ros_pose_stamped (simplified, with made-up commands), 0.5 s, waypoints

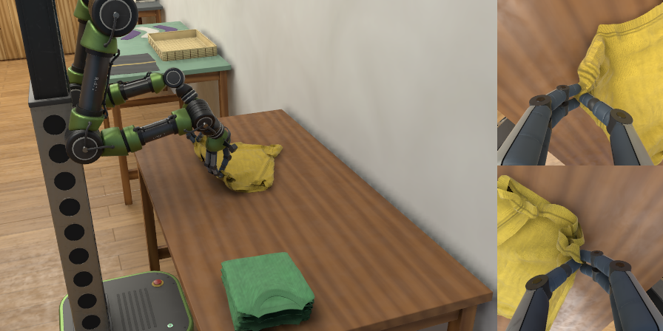R 358 -168 69, 0 7 -100, -87 -49 -3, 0, tips 0 -7 145, 12 6 147, -12 6 146. L 354 134 71, 0 0 -100, 79 -62 0, 0, tips 0 7 146, 12 -7 148, -12 -7 147. Base. Camera -47 -1770 876, 27 86 -43, 95 -31 -3
right_pose: {position: {x: 0.3579, y: -0.1684, z: 0.0688}, orientation: {x: -0.864, y: 0.503, z: 0.017, w: 0.028}}
right_gripper: {position: 0.0000}
right_thumb: {thumb_x: 0.0000, thumb_y: -0.0070, thumb_z: 0.1451}
right_index: {index_x: 0.0115, index_y: 0.0056, index_z: 0.1466}
right_middle: {middle_x: -0.0115, middle_y: 0.0064, middle_z: 0.1462}
left_pose: {position: {x: 0.3540, y: 0.1337, z: 0.0714}, orientation: {x: 0.899, y: 0.438, z: -0.002, w: 0.001}}
left_gripper: {position: 0.0000}
left_thumb: {thumb_x: 0.0000, thumb_y: 0.0065, thumb_z: 0.1462}
left_index: {index_x: 0.0115, index_y: -0.0070, index_z: 0.1478}
left_middle: {middle_x: -0.0115, middle_y: -0.0066, middle_z: 0.1472}
base: {forward: 0.0000, left: 0.0000, turn_left: 0.000}

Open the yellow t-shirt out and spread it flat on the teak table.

right_pose: {position: {x: 0.3472, y: -0.1699, z: 0.0599}, orientation: {x: -0.864, y: 0.503, z: 0.017, w: 0.028}}
right_gripper: {position: 0.0248}
right_thumb: {thumb_x: 0.0000, thumb_y: -0.0211, thumb_z: 0.1454}
right_index: {index_x: 0.0115, index_y: 0.0206, index_z: 0.1462}
right_middle: {middle_x: -0.0115, middle_y: 0.0211, middle_z: 0.1467}
left_pose: {position: {x: 0.3536, y: 0.1341, z: 0.0709}, orientation: {x: 0.899, y: 0.438, z: -0.002, w: 0.001}}
left_thumb: {thumb_x: 0.0000, thumb_y: -0.0104, thumb_z: 0.1375}
left_index: {index_x: 0.0115, index_y: 0.0075, index_z: 0.1408}
left_middle: {middle_x: -0.0115, middle_y: 0.0062, middle_z: 0.1413}
base: {forward: 0.0000, left: 0.0003, turn_left: 0.000}
